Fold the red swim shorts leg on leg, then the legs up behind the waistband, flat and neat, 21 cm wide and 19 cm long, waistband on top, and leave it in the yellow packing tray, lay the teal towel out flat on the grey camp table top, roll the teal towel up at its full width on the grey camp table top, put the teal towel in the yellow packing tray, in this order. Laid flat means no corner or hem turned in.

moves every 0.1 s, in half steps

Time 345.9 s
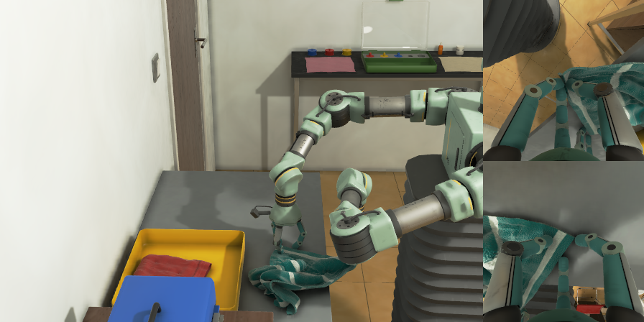C526 R526767644499600500547501588042t500472646i525515647m475515647e567677693 L571761618501600500459500409001t500513644i508498647m499495644e561699549

hold
R505504503t500504500i496497500
Rt500505500i496498500m505497500
Rt500505500i496498500m505497500
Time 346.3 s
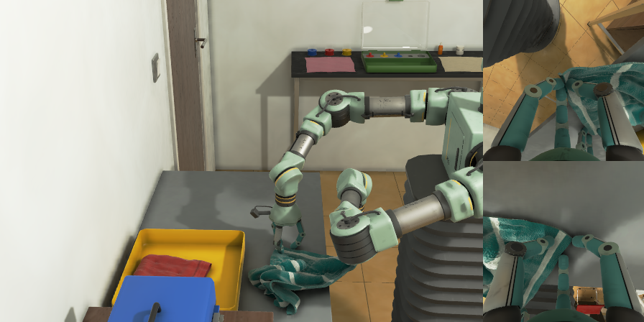C526 R526767644499600499547501588033t500475646i522512647m479512647e567677693 L571761618501600500459500409001t500513644i508498647m499495644e561699549

Rt500504500i496498500
Rt500504500i496497500m505497500
Rt500504501i496497500m505497500
Ri495497500m505497500
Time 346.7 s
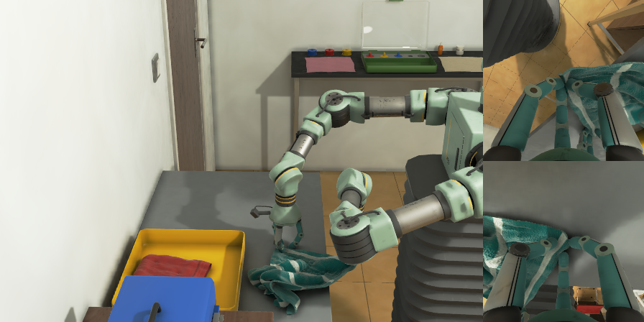C526 R526767644499600499547501588022t500480646i517510647m484509647e567677693 L571761618501600500459500409001t500513644i508498647m499495644e561699549

Rt500504501i495498500m505497500
Rt500505500i495498500m505497500
Rt500505500i495497500m505497500
Rt500505500i495497500m505497499
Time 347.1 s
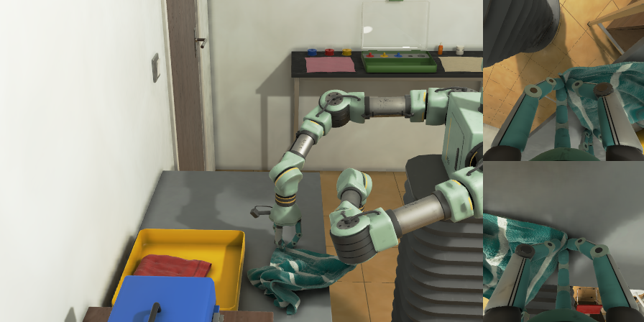C526 R526767644499600499547501588009t500487646i512507647m490506647e567676693 L571761618501600500459500409001t500513644i508498647m499495644e561699549

Rt500499500i495497499m506496499
Rt500499500i494496499m507496499
Ri493496499
Ri492496498m503499498
R504504501t500507497i488494493m512494493
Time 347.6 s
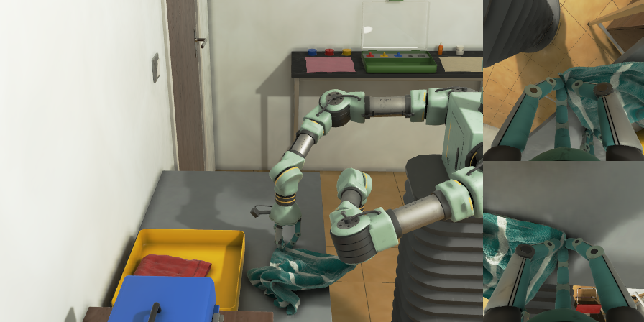C526 R526767644499600500548500588007t500485647i510505649m491504649e567676693 L571761618501600500459500409001t500513644i508498647m499495644e561699549

R504504501499500498500t500519490i475487481m526486481 L500498500
Rt500528483i465481468m536480468
R504504501t500529481i463480465m538479464
hold
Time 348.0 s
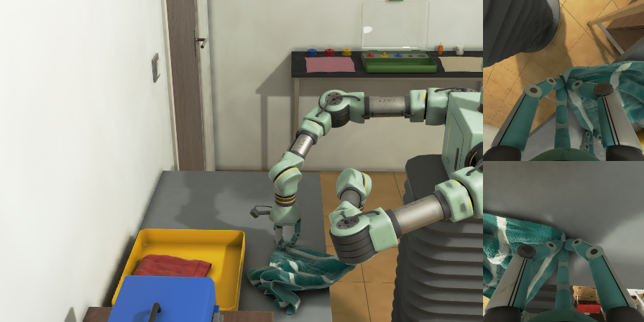C526 R526767644500600499548500588002t500489646i508505648m495504647e567677693 L571761618501600500459500409001t500513644i508498647m499495644e561699549

hold
Rm530477467
R504504501
hold
hold
hold
hold
R504506501
hold
R504504501
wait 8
R504496501 L501494498500502500500
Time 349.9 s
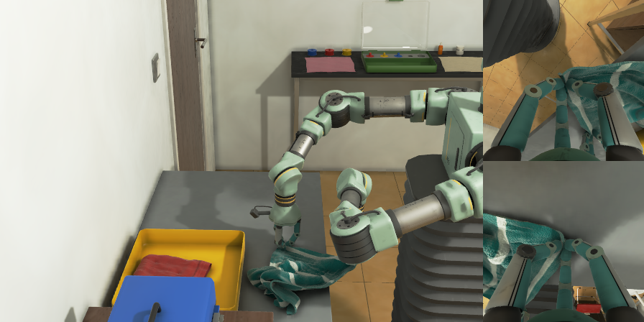C526 R526767644500600499548501588001t500489645i508504647m499506646e567677693 L571761618501600500459500409001t500513644i508498647m499495644e561699549

R504488501500502500500 L499488496500504500500
R504474499500506500500 L498480492500508500500
R501458498500508500500 L497472490500512500500
R501446498502510499500 L496464486501516502500
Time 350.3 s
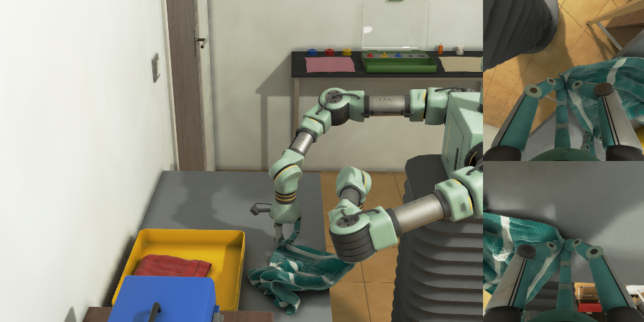C526 R526764644500600499550500587001t500489645i508504647m499506646e567674694 L571759617501600500456500410001t500513644i508498647m499495644e561696548

R501440498502510499500 L494460485501518502500
R501438498502512499500 L491458484501518502500
R501438498500512500500 L489456484500518500500
R502440499499512502500t500526482 L489456484498518501500
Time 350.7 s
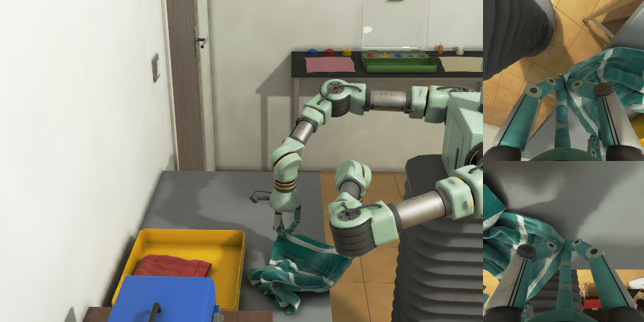C526 R526754644500600500556500583001t500489645i509504647m499506646e567667694 L569752614500600500446500416001t500513644i508498647m499496644e560690545

R504442501499514502500 L489454482497518503500
R504444501497516503500 L491452482497518505500
R504444501495516505500 L488452480495518505500
R505444503495516505500 L487450481495518505500
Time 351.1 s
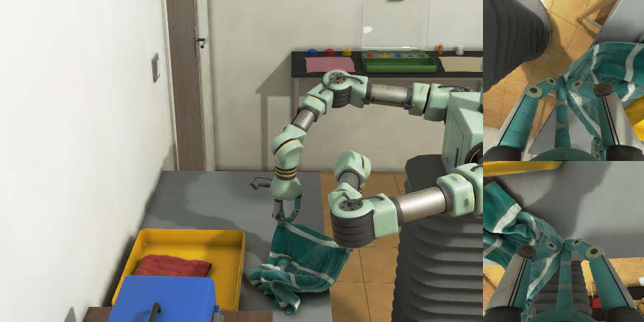C526 R526744644498600499563502578001t500489645i509504647m499505646e569661697 L566744611498600499437498422001t500513644i508498647m499496644e559683543

R505444503495516505500 L486450479495516505500
R505444503495518505500 L486448479495516505500
R505446503495518505500 L484446479495516505500
R505446503495518505500 L482444480493518506500
